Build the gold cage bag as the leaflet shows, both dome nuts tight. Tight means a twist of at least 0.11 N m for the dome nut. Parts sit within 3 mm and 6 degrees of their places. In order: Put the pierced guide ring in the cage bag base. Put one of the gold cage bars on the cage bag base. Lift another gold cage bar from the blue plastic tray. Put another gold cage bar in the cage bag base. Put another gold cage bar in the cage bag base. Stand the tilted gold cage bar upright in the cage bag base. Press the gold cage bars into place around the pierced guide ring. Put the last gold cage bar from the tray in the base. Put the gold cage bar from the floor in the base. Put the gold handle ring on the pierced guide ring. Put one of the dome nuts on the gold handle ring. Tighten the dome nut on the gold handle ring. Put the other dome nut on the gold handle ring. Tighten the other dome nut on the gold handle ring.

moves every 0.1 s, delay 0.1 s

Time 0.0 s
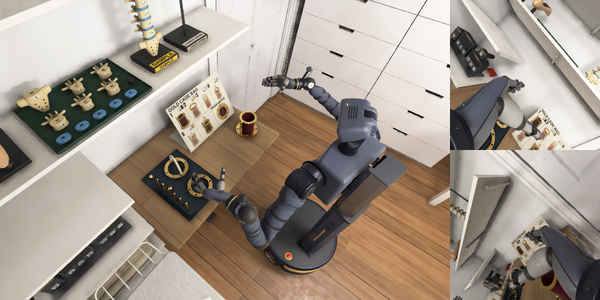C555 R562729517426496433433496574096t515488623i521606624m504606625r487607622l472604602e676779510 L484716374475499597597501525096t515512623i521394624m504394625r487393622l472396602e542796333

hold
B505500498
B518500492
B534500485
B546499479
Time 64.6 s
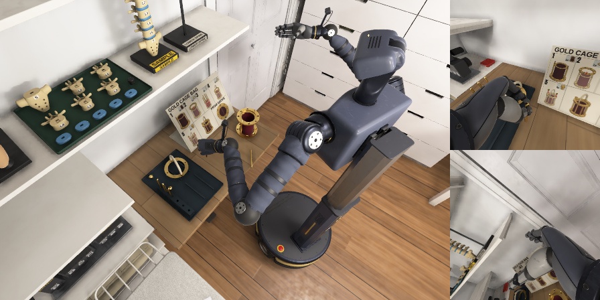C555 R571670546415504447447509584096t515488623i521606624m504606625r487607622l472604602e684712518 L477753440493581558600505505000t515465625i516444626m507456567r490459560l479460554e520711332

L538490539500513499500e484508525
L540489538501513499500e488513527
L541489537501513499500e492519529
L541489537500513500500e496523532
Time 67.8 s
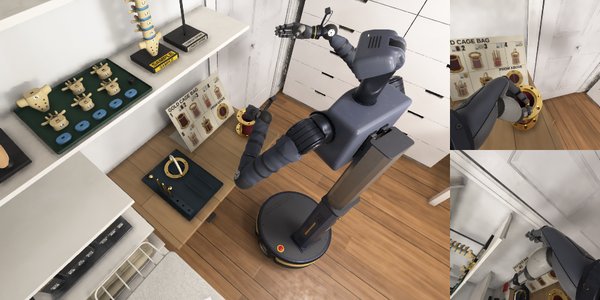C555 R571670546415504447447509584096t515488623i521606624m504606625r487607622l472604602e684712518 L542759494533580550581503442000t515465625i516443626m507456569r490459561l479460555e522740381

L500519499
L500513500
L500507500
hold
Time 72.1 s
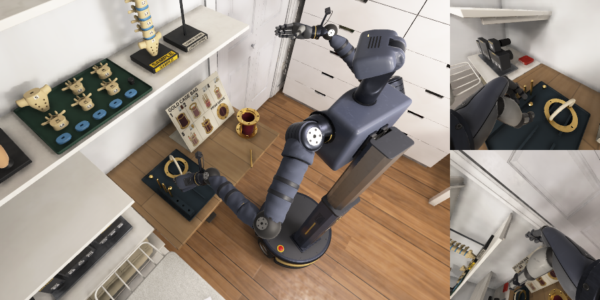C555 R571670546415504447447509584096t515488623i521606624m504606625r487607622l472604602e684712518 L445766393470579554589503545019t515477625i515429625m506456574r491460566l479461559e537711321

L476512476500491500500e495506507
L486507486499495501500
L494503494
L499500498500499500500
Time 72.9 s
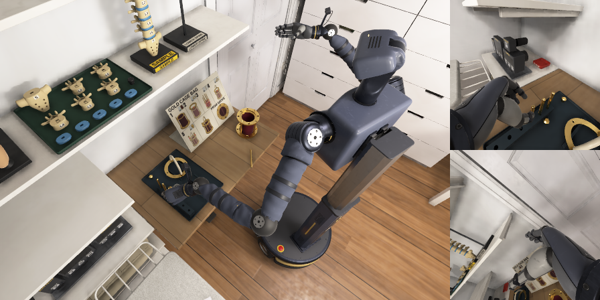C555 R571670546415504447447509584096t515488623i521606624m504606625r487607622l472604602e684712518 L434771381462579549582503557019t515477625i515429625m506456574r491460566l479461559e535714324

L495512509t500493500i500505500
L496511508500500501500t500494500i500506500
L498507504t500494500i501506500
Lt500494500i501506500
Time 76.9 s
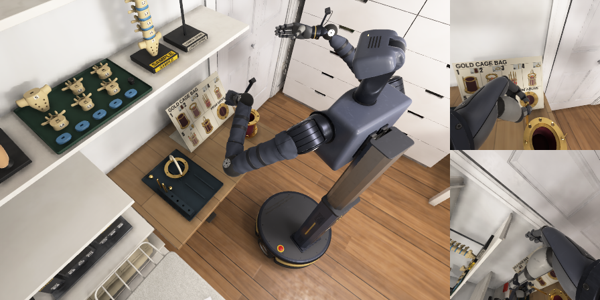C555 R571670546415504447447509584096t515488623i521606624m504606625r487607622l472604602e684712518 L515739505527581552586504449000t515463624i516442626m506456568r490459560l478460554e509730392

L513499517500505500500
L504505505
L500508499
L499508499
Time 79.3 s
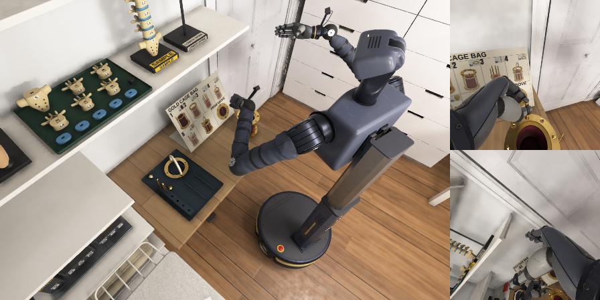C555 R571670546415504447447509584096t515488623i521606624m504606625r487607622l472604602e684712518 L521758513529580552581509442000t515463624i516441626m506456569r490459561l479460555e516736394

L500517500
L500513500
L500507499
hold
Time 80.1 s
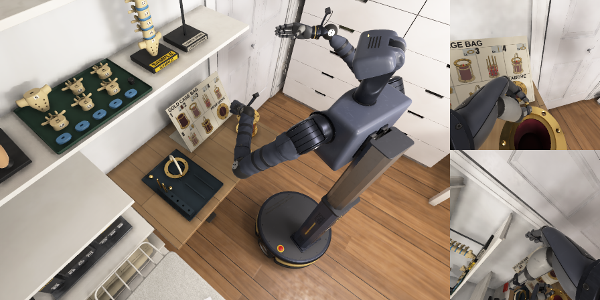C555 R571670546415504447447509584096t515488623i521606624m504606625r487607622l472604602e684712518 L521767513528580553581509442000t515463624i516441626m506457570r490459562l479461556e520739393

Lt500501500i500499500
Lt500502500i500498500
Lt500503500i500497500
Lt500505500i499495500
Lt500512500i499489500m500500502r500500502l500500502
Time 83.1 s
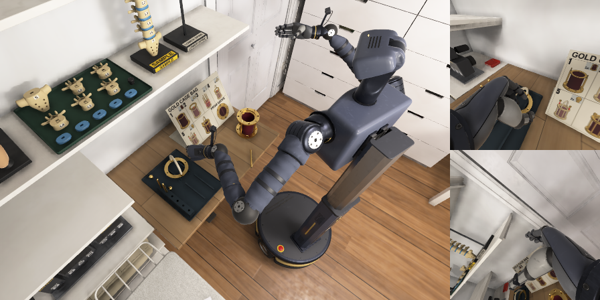C555 R571670546416504447447509584096t515488623i521606624m504606625r487607622l472604602e684712518 L459758430485578561598505518019t515477624i515430626m506457574r490460566l479461559e520709331

L461511450500486499500
L462515451500486499500e509504495
L463518452500486500500e506505498
L464519454500486500500e503507502
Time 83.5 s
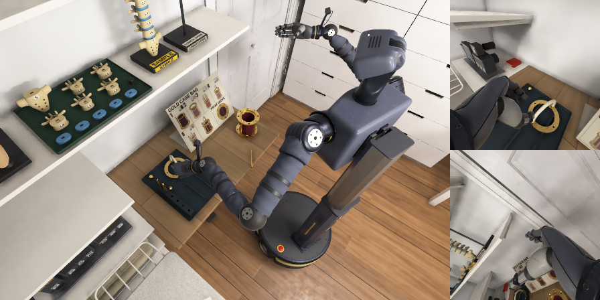C555 R571670546415504447447509584096t515488623i521606624m504606625r487607622l472604602e684712518 L442762408473578557592504538019t515477624i515430626m506457574r490460566l479461559e525709327

L467518457500486500500e501508504
L474514467500489500500
L483510478500493500500
L491504489500496500500
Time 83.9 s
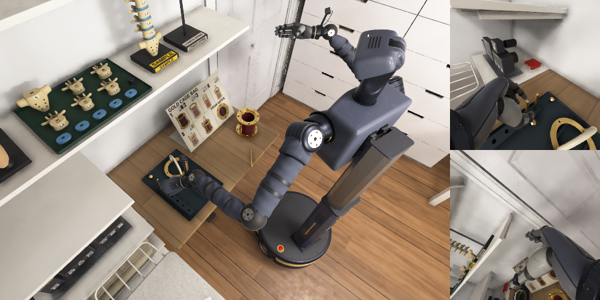C555 R571670546415504447447509584096t515488623i521606624m504606625r487607622l472604602e684712518 L428770390464578551584503554019t515477624i515430626m506457574r490460566l479461559e526711328

hold
hold
hold
L498506504t500495500i500506500
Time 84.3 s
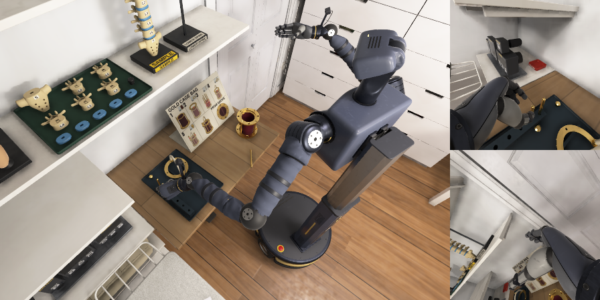C555 R571670546415504447447509584096t515488623i521606624m504606625r487607622l472604602e684712518 L426771387462578550582503557019t515477624i515430626m506457574r490460566l479461559e525712329

L496511508
L495513509499500500500t500495500i501507500
L496511508t500495500i501507500
L498507504t500496500i501507500
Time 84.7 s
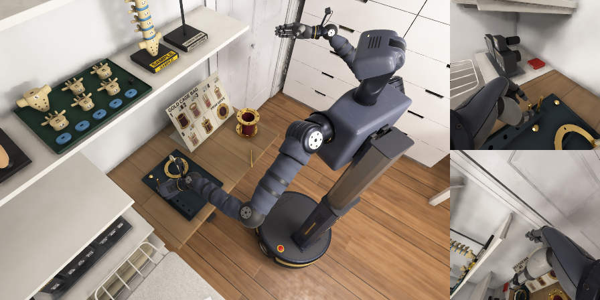C555 R571670546415504447447509584096t515488623i521606624m504606625r487607622l472604602e684712518 L425775389462578549582504557011t515472624i515436626m506457574r490460566l479461559e524715332

L500502501500501501500t500496500i501507500
Lt500495500i501507500
L500499500500500500500i500507500
Lt499495500i500506499
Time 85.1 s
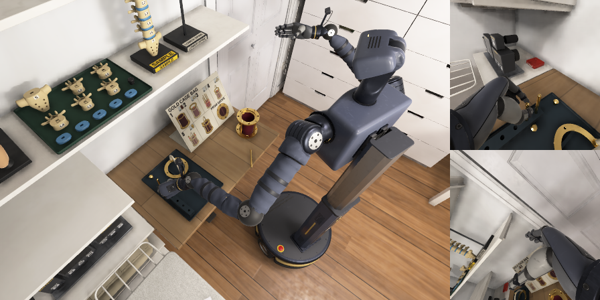C555 R571670546415504447447508584096t515488623i521606624m504606625r487607622l472604602e684712518 L424777390462578549582505557002t515467625i516444626m506457574r490460566l479461559e524717333

Lt500497499
Lt501493498i501506498m500500498r500500498l500500498
L500499500i501505498m500500497r500500497
L499489500499500499500t501494498i501504498m500500497l500500497e494489497
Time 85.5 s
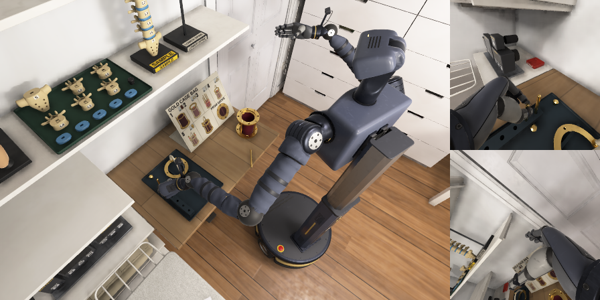C555 R571670546415504447447509584096t515488623i521606624m504606625r487607622l472604602e684712518 L424776391462578549582504557000t515467625i516447626m506457574r490460566l479461559e524717334

L499478503497500499500m500500497r500500497e489480495
L504474509497502498500
L512476516498505498500t500492498i500502499m500500497r500499498l500499498
L523481525499508499500
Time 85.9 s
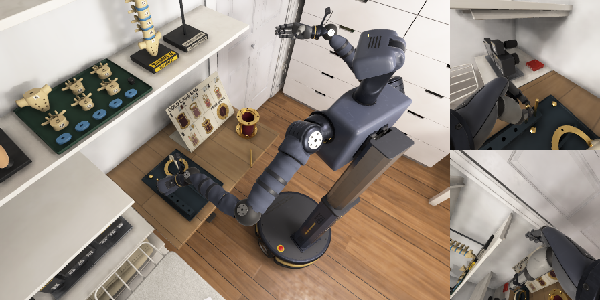C555 R571670546415504447447509584096t515488623i521606624m504606625r487607622l472604602e684712518 L424769392464580547583504556001t515469625i517449625m506457570r490460562l479461556e520710332

L532486532499511500500e502494494
L537489535500512500500t501492498r500499499e502495495
L537489536500512500500e501496497
L538490535500513500500e500496498
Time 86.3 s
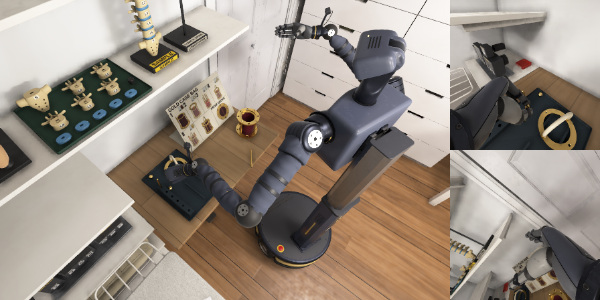C555 R571670546415504447447509584096t515488623i521606624m504606625r487607622l472604602e684712518 L437763405471581551590505543001t515469625i517449625m506457568r490459561l478460555e521707329

L538490535500513500500e498496499
L538489535500513499500e496496501
L538489535500514499500e494495503
L538489535501514500500e491494505
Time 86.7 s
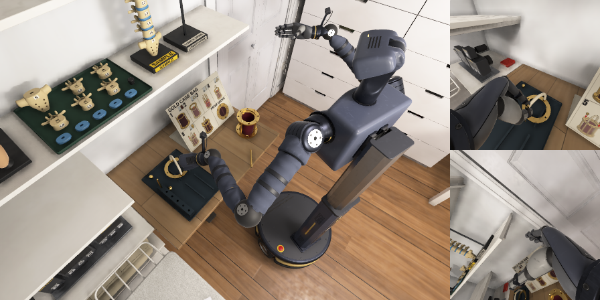C555 R571670546415504447447509584096t515488623i521606624m504606625r487607622l472604602e684712518 L453758421481581555596505526001t515469625i517449625m506457568r490458560l478460555e520706329

L539490535501513500500e489495507
L539489535500513500500e487495510
L538489535500513500500e485495513
L538489534500513499500e484496516
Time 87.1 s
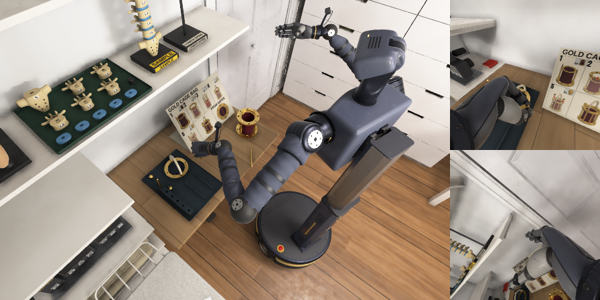C555 R571670546415504447447509584096t515488623i521606624m504606625r487607622l472604602e684712518 L469754436492581558600505507001t515469625i517449625m506457568r490458560l478460555e516704332

L539490534500513499500e484499518
L540489534500513500500e486505521
L540489533500513500500
L540489533501513499500
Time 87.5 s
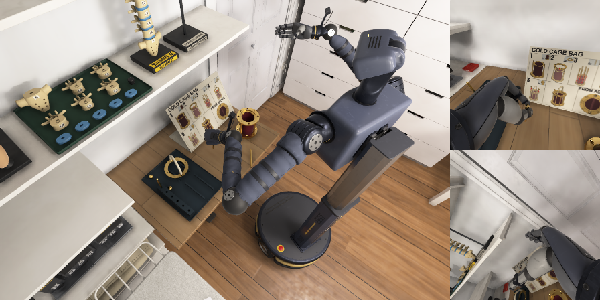C555 R571670546415504447447509584096t515488623i521606624m504606625r487607622l472604602e684712518 L486749451503581558599505488001t515469625i517449625m506457568r490458560l478460555e509704340

L540489534501514499500
L540489534500514500500
L540489533500514500500
L541489533500513500500e500524536
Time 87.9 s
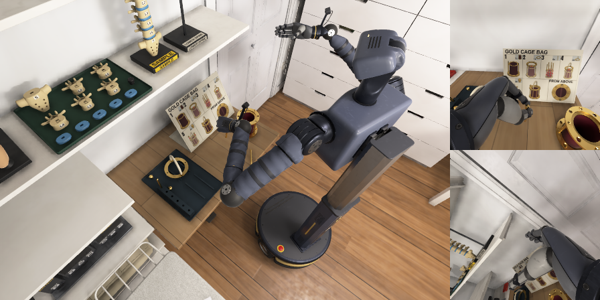C555 R571670546415504447447509584096t515488623i521606624m504606625r487607622l472604602e684712518 L503745466515581556595504469001t515469625i517449625m506457568r490458560l478460555e508715351

L542489533500512500500
L541489532501512500500
L540490531501512499500
L533492526500511499500
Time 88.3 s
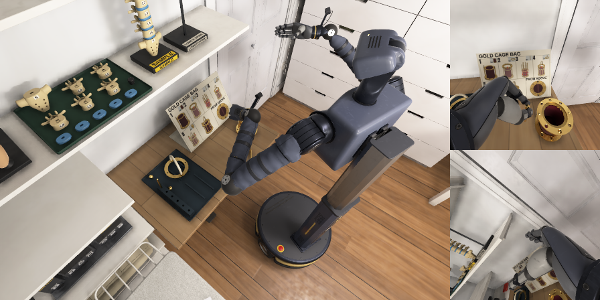C555 R571670546415504447447509584096t515488623i521606624m504606625r487607622l472604602e684712518 L521740481524581553588505452001t515469625i517449625m506457568r490458560l478460555e508726368

L525495519500508500500
L513501510500504500500
L504505503
L500507499
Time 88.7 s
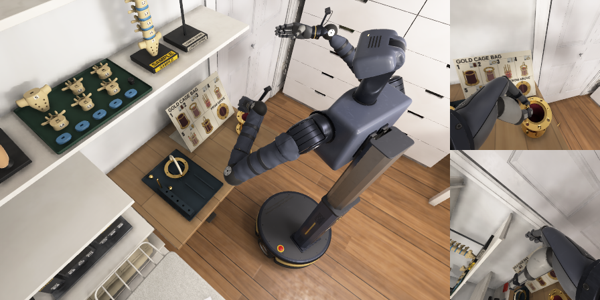C555 R571670546415504447447509584096t515488623i521606624m504606625r487607622l472604602e684712518 L532738489531581549582504442001t515469625i517449625m506457568r490458560l478460555e510731380

L500507499
L500505499
hold
hold
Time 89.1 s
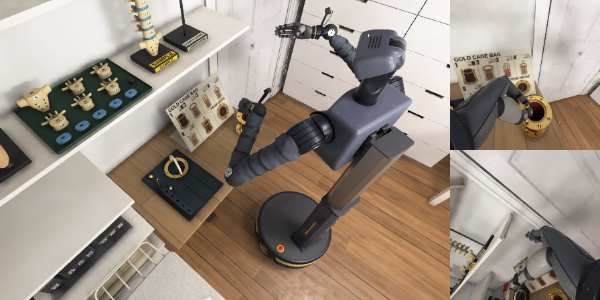C555 R571670546415504447447508584096t515488623i521606624m504606625r487607622l472604602e684712518 L532741489531581549581504442001t515469625i517449625m506457568r490458560l478460555e511731379

hold
L499496500504500499500e497497494
L499493499508500497500
L497493499510500496500
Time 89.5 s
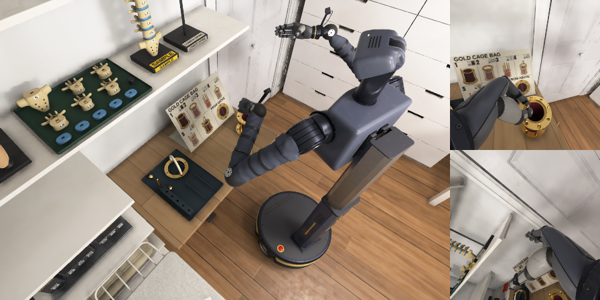C555 R571670546415504447447509584096t515488623i521606624m504606625r487607622l472604602e684712518 L532740489531580551582505442001t515469625i517449625m506457568r490458560l478460555e511731378

L496495500510500496500
L497500500507500498500
L498504500
L499507501501500500500
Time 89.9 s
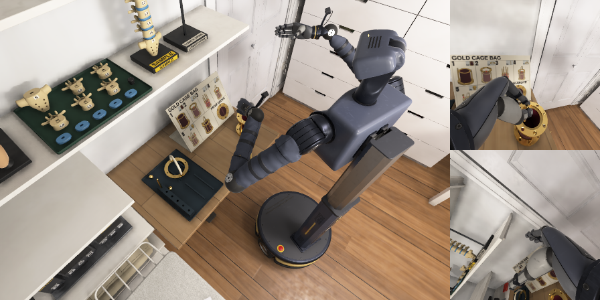C555 R571670546415504447447508584096t515488623i521606624m504606625r487607622l472604602e684712518 L531738490535571561582509443001t515469625i517449625m506457568r490458560l478460555e512731372

L500507500
L501505500
hold
hold
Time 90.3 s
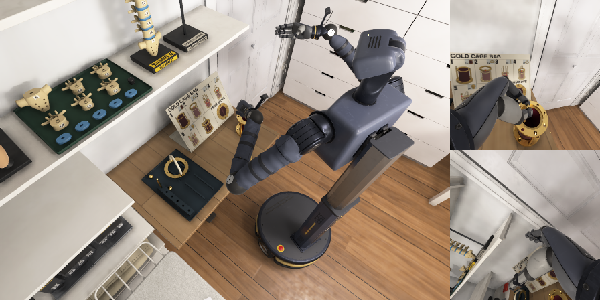C555 R571670546415504447447509584096t515488623i521606624m504606625r487607622l472604602e684712518 L530741490535571562582509443001t515469625i517449625m506457568r490458560l478460555e513731370

hold
L500500499499500499500
L500501498498500498500
L500501498499500498500
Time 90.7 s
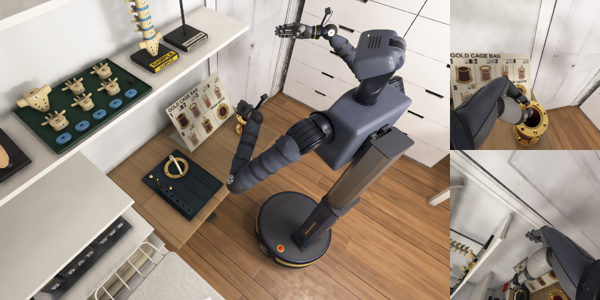C555 R571670546415504447447509584096t515488623i521606624m504606625r487607622l472604602e684712518 L531741490535571561582509443001t515469625i517449625m506457568r490458560l478460555e513731371

L500500499
hold
hold
L500500500498501500500
